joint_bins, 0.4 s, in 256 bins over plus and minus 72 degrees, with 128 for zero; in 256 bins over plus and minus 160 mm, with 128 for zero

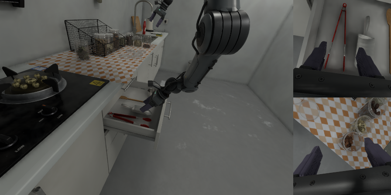R joints 6 123 -64 119 1 7 -130, 311 -567 511, 46 9 -88, 74 -58 33, 94. L joints -16 34 -76 82 52 -23 -134, 172 209 137, 64 0 -76, 0 -100 0, 66. Torso joints 550. Base. Camera 63 803 584, 14 -83 -54, -97 -23 10

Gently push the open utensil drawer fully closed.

128 128 128 128 128 128 128 255 114 120 122 118 147 142 125 179 128 128 128 128
